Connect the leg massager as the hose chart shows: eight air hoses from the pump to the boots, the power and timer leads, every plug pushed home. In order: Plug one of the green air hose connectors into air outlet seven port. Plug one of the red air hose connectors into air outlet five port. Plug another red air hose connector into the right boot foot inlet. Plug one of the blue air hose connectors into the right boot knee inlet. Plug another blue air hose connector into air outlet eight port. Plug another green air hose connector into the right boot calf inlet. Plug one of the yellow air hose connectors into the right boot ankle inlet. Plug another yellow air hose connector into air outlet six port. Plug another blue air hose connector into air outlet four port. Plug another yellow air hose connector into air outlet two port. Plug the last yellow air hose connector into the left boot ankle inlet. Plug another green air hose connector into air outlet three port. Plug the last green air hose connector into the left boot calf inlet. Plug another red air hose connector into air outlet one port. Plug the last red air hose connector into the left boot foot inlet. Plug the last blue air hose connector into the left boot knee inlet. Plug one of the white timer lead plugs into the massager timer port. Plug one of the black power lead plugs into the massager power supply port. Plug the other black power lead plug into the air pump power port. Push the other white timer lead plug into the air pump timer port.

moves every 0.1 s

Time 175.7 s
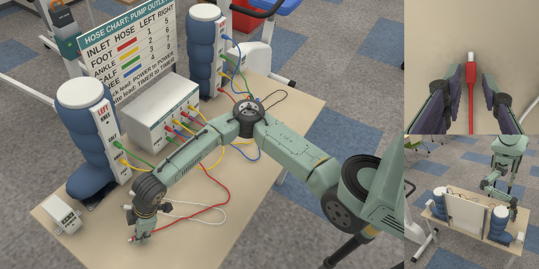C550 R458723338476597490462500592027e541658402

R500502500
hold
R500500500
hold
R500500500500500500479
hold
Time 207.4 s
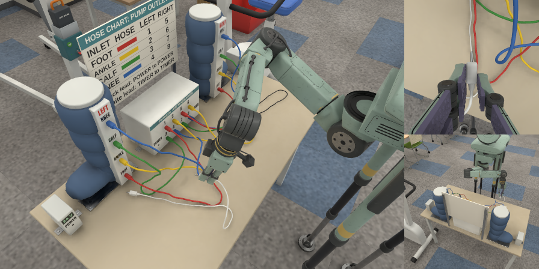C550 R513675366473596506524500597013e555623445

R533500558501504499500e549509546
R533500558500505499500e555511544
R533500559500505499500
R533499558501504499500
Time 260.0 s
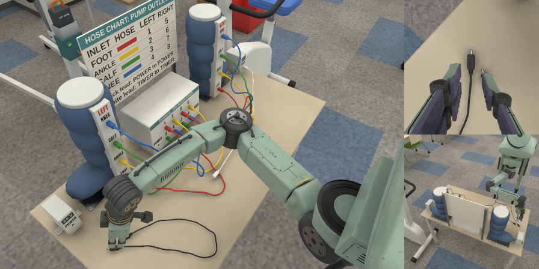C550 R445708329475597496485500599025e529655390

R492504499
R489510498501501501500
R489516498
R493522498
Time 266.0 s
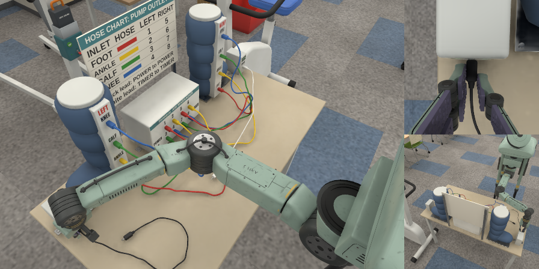C550 R412715338475595518557500582013e507657369

hold
hold
hold
hold
hold
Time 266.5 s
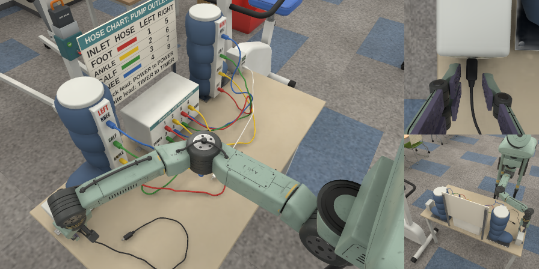C550 R412715338476595518557499582027e507657369

R501498500
R502495499
R506485496500499500500e504490504
R512472492e505484506
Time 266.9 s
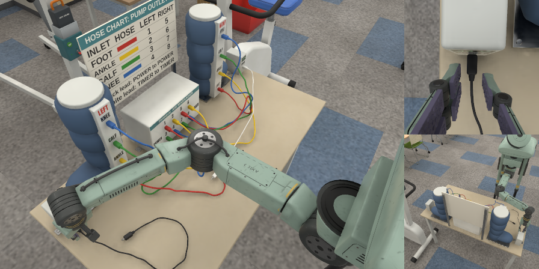C550 R414710337475595517556499583027e508656370

R521461491500494500500e510480512
R529458492499487500500e518480520
R535465497499477499500e526485527
R538478504500467498500e533496532
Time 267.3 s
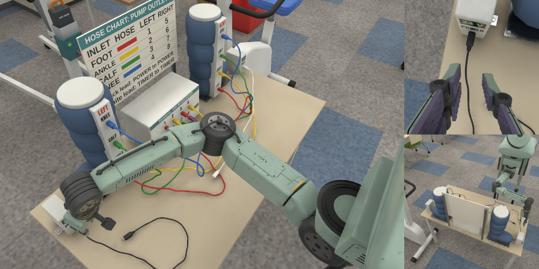C550 R427695334472595510534500594027e515648378

R539490509500459498500e538504534
R539498511499455498500e540510532
R539503512500454497500e539514528
R538504513500455497500e534517522
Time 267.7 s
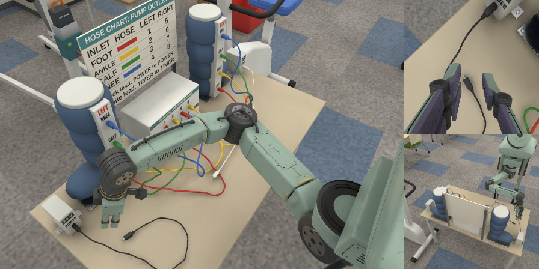C550 R443694339473596493471499596027e532651391

R533508511500460498500e527516517
R524515508500469499500e521515511
R516524505500480499500
R508530503500490499500
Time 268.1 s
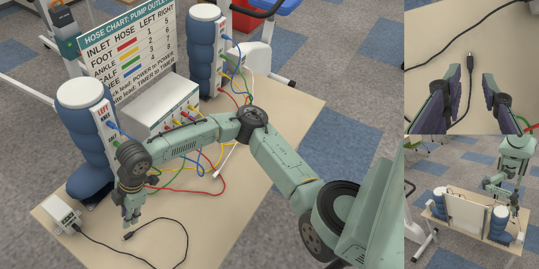C550 R452701341479596484437499578027e541658396

R503528501500496499500
R501519500
R500509500
hold
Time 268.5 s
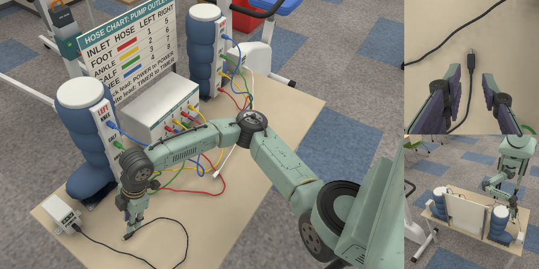C550 R453708342480597483435500576027e542663396

hold
hold
R497501497
R495504495
R495510496
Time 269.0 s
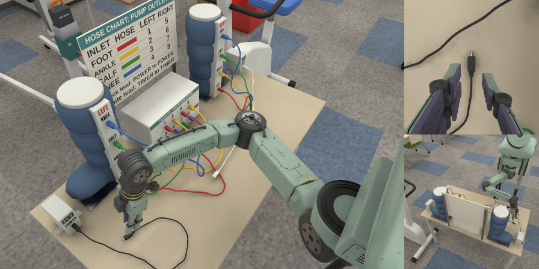C550 R452709341480597483435500576027e541664396

R496516498
R498522499e500507499
R500525499
R500523500
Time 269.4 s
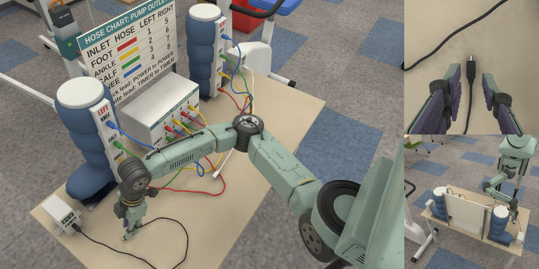C550 R451717340480597483436500576027e541667395

R500520500
R500512500
R501506500
hold
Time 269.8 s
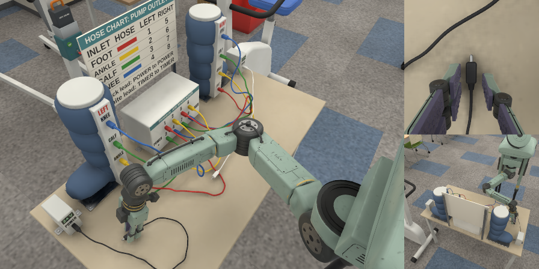C550 R451723340480597483436500576027e541670395

hold
hold
R500500500500500500479
hold
hold
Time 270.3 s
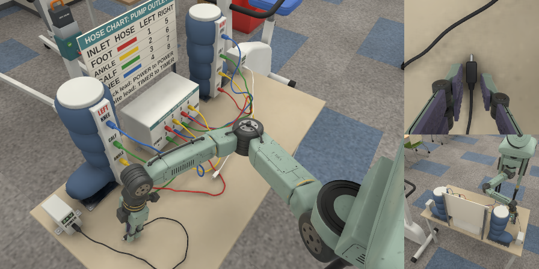C550 R451723340480597483436500576019e541671395

hold
hold
hold
hold
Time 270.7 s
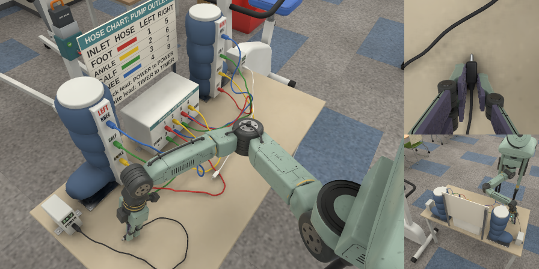C550 R451723340480597483436500576013e541671395

hold
R500498500
R502496499
R507488495
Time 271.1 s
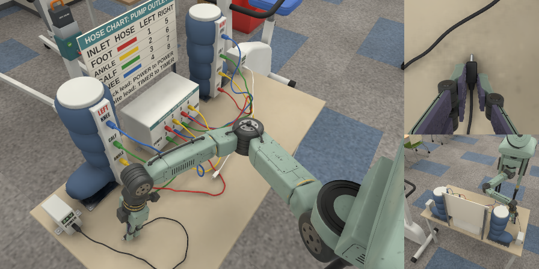C550 R451722339480597483436500576013e542670395

R514477490
R522465484e505480505
R528455480
R531450482500502499500
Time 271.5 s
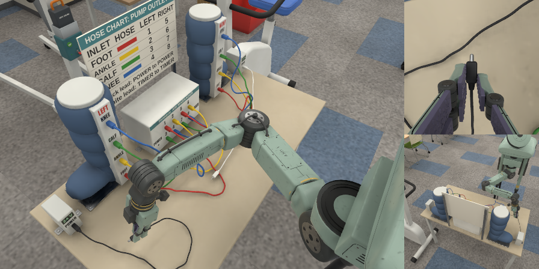C550 R461706333479596484436499577013e544663397

R531451489500505500500
R530454502501510500500e518475508
R528459519501517501500e529473510
R524464533502523501500
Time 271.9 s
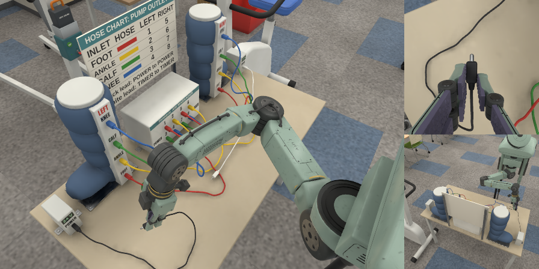C550 R473688336475596490451497587013e552653400

R523466543503527502500
R523466549504530502500
R524466550505531501500e538472503
R523466550505531500500e535469500
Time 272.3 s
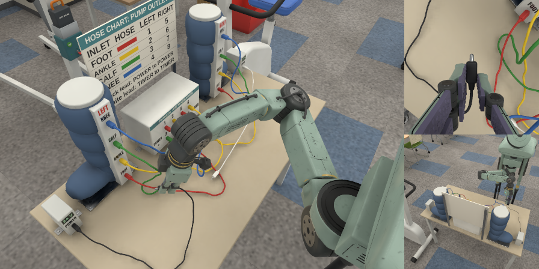C550 R484673356472596507492490599013e568643403

R522467549505530500500e534468497
R521468550505530500500e536457491
R520469551505531499500e532456488
R513476550505528499500e519469489
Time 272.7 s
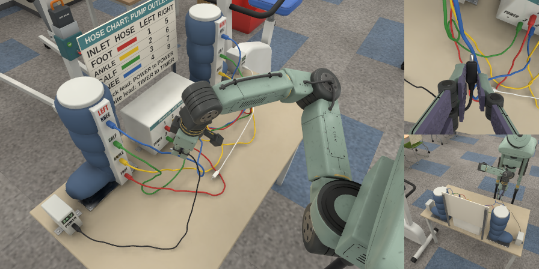C550 R492660377479595525536484592013e583627400

R504487551504524499500e506483493
R493502548504519499500
R482515541503513499500
R473527535502507500500
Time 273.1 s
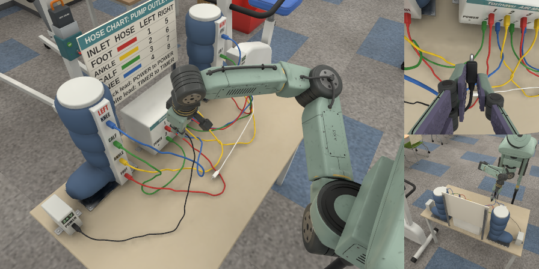C550 R488662396488594532557480580013e582623399

R468534530501502500500e477515505
R467536526e476515504
R468535523
R471536522
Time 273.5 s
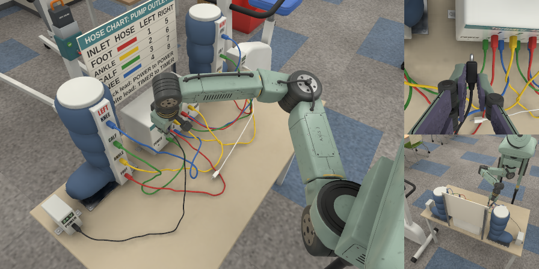C550 R475677407489594533558479579013e572630400

R477538519
R486540514
R495545511
R502549508
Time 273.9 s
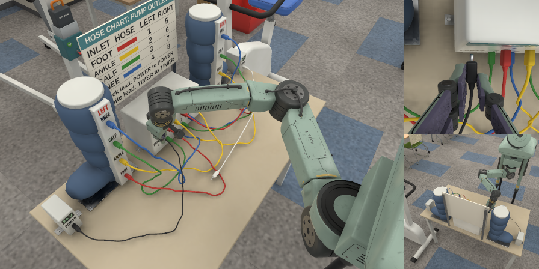C550 R471694414489594533558479579013e567640402

R507552507
R508547506
R506537504
R504527502
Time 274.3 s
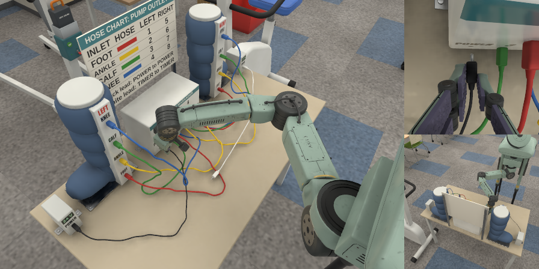C550 R474712416488594533557479579013e571651404

R503515502
R501506501e501500500
hold
R500500500
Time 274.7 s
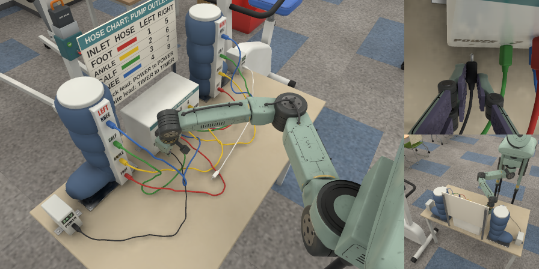C550 R474715416488594533557479579013e571653404

hold
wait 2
R498500501
R496500503
R494500504
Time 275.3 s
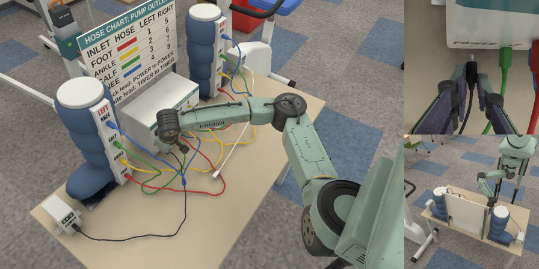C550 R473715417488594533557479579013e571653404

R492500505
R491500506
R491500506
R492500506
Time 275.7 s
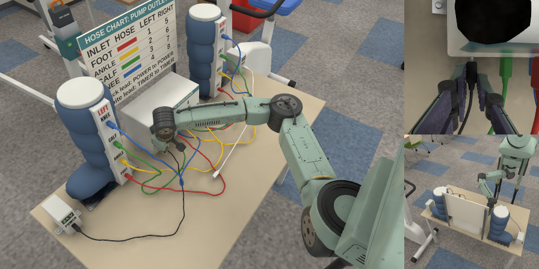C550 R471715419489594532557479580013e567653404

R493500506
R494500505
hold
hold
R498500502
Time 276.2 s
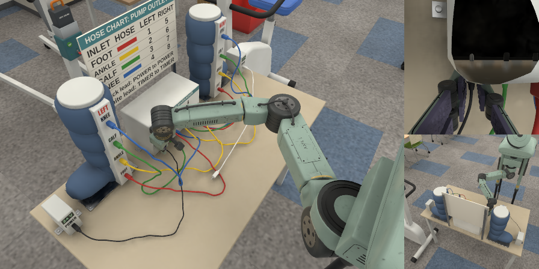C550 R470715419489594532557479580013e566653403

R499500501
R501500500
R501500500
R501500500
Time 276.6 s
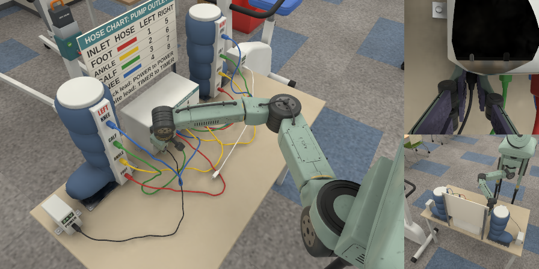C550 R470715419488594533557479580013e567654404

hold
hold
R501500500500500500514
hold
hold
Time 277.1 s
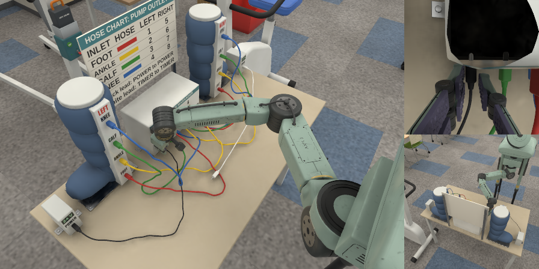C550 R470715419488594533557479580021e568654404

hold
hold
hold
R501498499
R502495497
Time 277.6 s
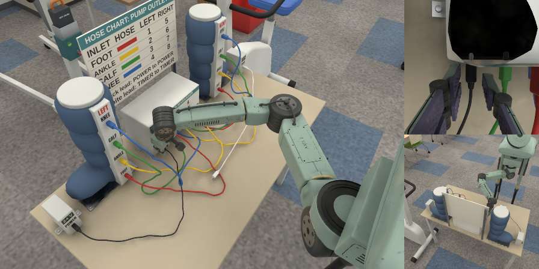C550 R470715419488594533557479580027e568653404

R504486493e503489500
R508473488500499500500e508483500
R515463483499495500500e518480501
R524458479498489501500e530480500
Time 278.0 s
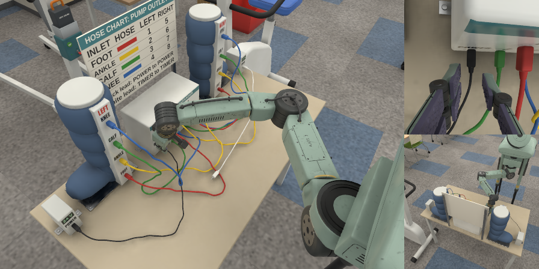C550 R474705414487594532555480581027e572648404

R534463480497480501500
R541475482496469500500
R546485486494461500500
R549494489493457499500e563519491
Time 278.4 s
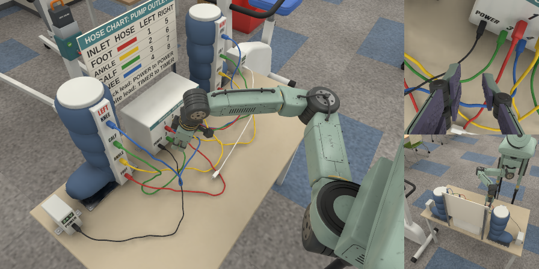C550 R490693407475595520518484597027e595647403

R548499491493456499500e555521488
R547500492493455498500
R546501492494455497500
R544501492495457496500
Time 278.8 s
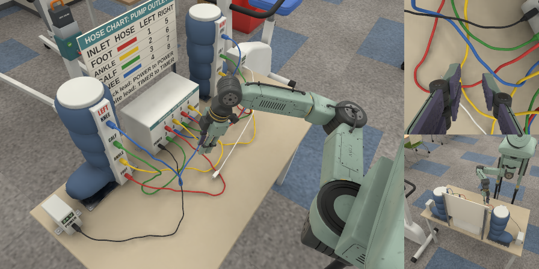C550 R510692403473596494455493589027e614656398

R537508492496464496500e514511493
R527517494497473496500e509510495
R518526496498482497500e507514496
R509531499499491498500e504518497
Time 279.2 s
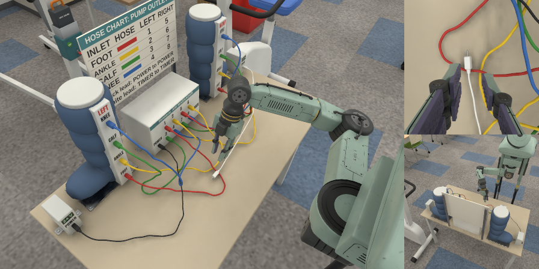C550 R522699400483597481423499564027e619661395

R503526500499496499500e502514498
R500517500
R500508500
hold
